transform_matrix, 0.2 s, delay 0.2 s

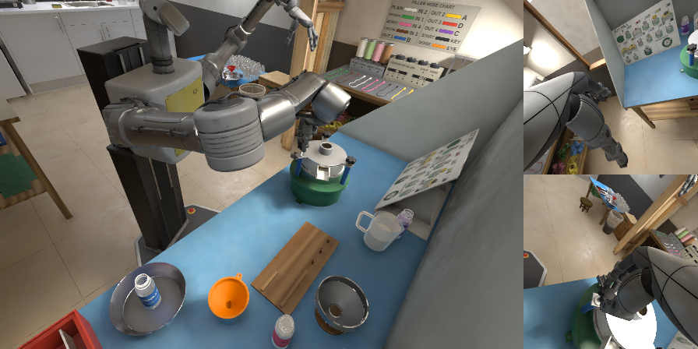R 527 49 1007, -2 1 -100, -34 94 1, 22, tips 15 29 134, 25 68 136, 7 68 135, -11 47 60. L 386 555 1196, 0 0 -100, -100 0 0, 104, tips 9 10 133, 25 -112 135, 7 -113 135, -11 -113 131. Base. Camera 575 -679 1464, -19 74 -65, 95 30 7
right matrix: -0.941 -0.339 -0.015 0.527 -0.339 0.941 0.007 0.049 0.012 0.012 -1.000 1.007; gripper: 0.022; thumb: 0.015 0.029 0.134; index: 0.025 0.068 0.136; middle: 0.007 0.068 0.135; ring: -0.011 0.047 0.060
left matrix: 0.000 -1.000 -0.002 0.386 -1.000 0.000 -0.002 0.555 0.002 0.002 -1.000 1.196; gripper: 0.104; thumb: 0.009 0.010 0.133; index: 0.025 -0.112 0.135; middle: 0.007 -0.113 0.135; ring: -0.011 -0.113 0.131
base: 0.000 0.000 0.000

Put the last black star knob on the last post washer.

right matrix: -0.941 -0.339 -0.015 0.527 -0.339 0.941 0.007 0.051 0.012 0.011 -1.000 1.002; gripper: 0.008; thumb: 0.018 0.061 0.122; index: 0.022 0.045 0.127; middle: 0.006 0.057 0.131
left matrix: 0.000 -1.000 -0.003 0.385 -1.000 0.000 -0.002 0.555 0.002 0.003 -1.000 1.196
